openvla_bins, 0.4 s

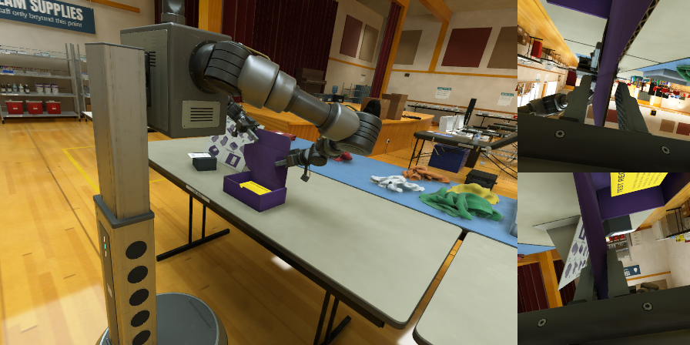R 92 -39 1177, -68 15 72, -70 17 -70, 10. L 1 -159 1247, 57 70 -42, 70 -16 69, 30. Base. Camera 1319, 11 -94 -33

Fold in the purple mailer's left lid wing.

128 128 128 128 128 128 0 94 95 174 128 127 128 130 128 128 128
